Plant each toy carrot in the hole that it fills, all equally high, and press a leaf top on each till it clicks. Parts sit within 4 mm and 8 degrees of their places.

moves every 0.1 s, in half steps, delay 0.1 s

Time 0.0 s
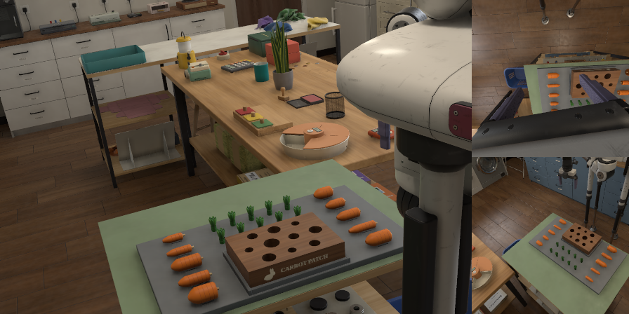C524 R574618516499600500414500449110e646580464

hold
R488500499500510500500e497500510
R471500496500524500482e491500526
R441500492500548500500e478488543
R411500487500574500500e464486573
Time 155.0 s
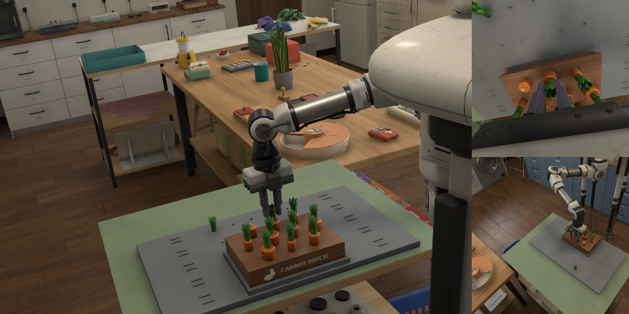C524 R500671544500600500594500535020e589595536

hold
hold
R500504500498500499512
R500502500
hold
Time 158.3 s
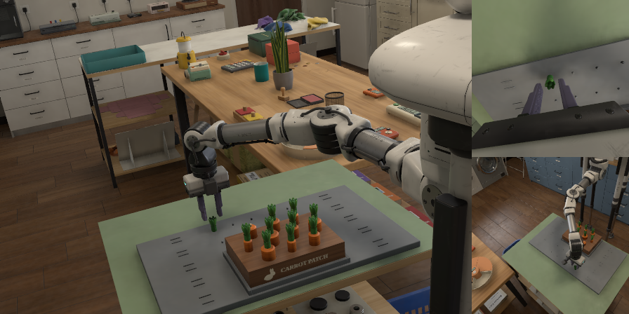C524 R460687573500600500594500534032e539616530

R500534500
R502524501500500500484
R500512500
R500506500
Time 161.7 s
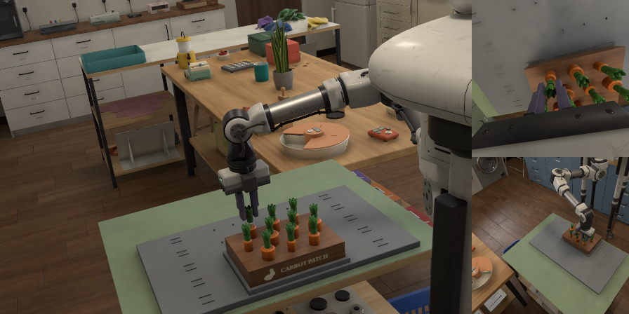C524 R486668538500600500594500535020e576594536

R500518500
R500516500
R500512500
R500508500
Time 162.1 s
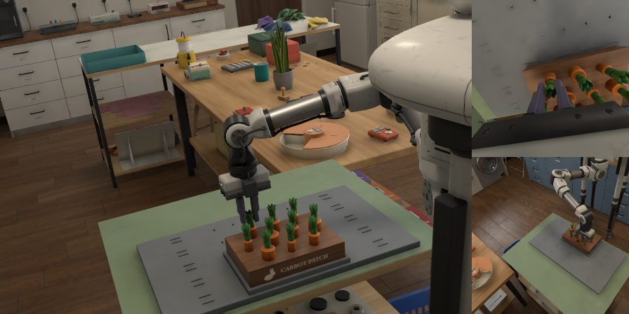C524 R486671538500600500594500535020e575595536

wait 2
R500504500500500500512
R500502500
hold
R502500501
hold
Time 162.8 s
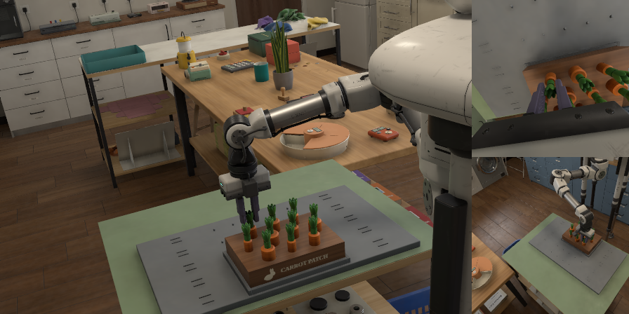C524 R486671538500600500594500535032e576596536

R500494500
R500486500
R500472500
R500438500
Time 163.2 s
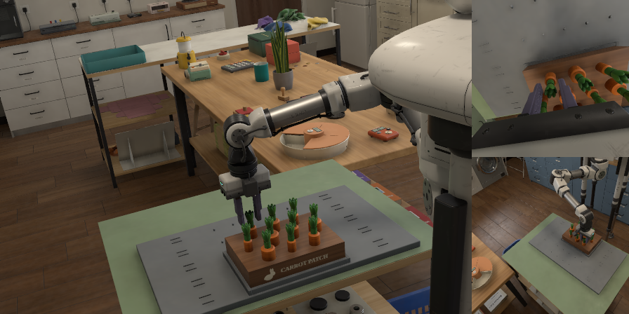C524 R486669538500600500594500535032e576594536

R500404500500500500524
R510380493e516452485
R527378483498502499540e529474491
R555394466498502499540e556480491
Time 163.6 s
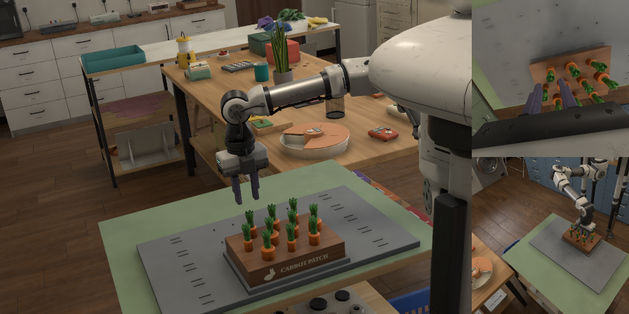C524 R488650537499600500594500535032e579586533

R580420452498500499540e578474485
R597454442501500498530e588494488
R597480442e585520493
R579498453498500499500e574526494
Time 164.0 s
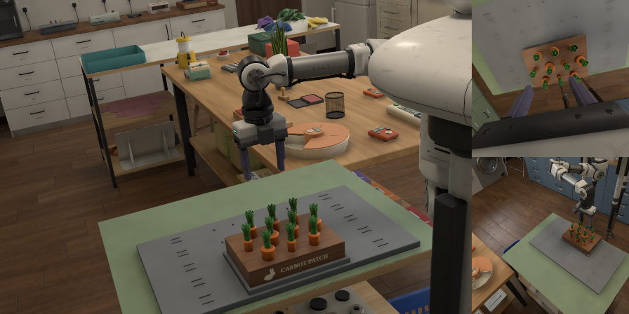C524 R503635528500600501594500534080e596585531

R558502465
R533502479
hold
hold
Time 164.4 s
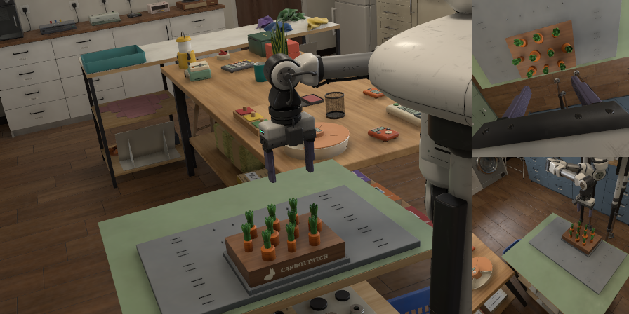C524 R513635522500600500594500534080e603586530

hold
hold
hold
hold
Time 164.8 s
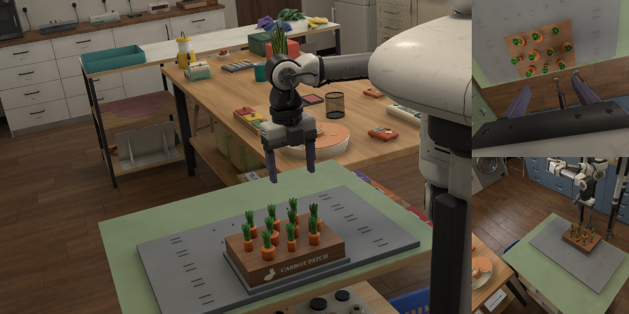C524 R513635522500600500594500534080e603587530

hold
hold
hold
hold
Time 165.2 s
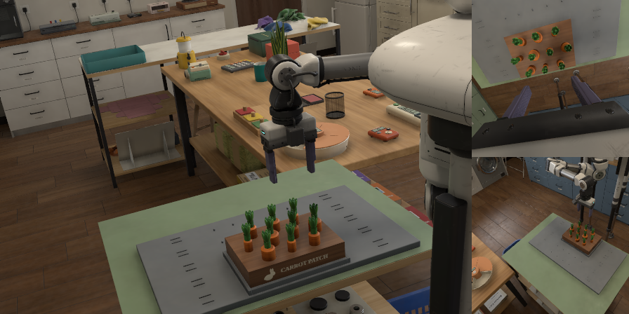C524 R513635522500600500594500534080e603587530

hold
hold
hold
hold
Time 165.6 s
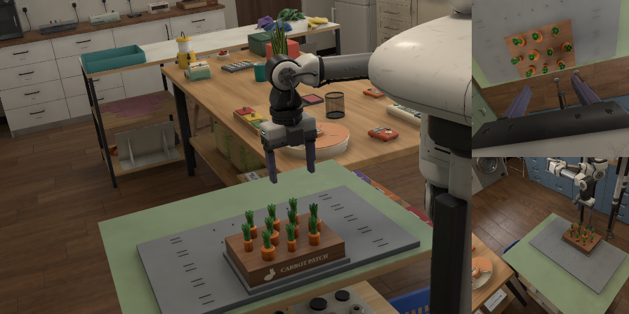C524 R513635522500600500594500534080e603587530

done
